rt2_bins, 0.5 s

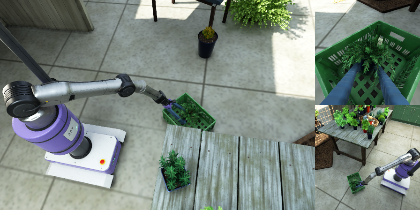R 800 509 55, 52 6 -85, 0 -100 -7, 80. Camera 861 -365 1888, -16 46 -87, 98 20 -8

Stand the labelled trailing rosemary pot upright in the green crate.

0 124 126 126 125 130 132 150
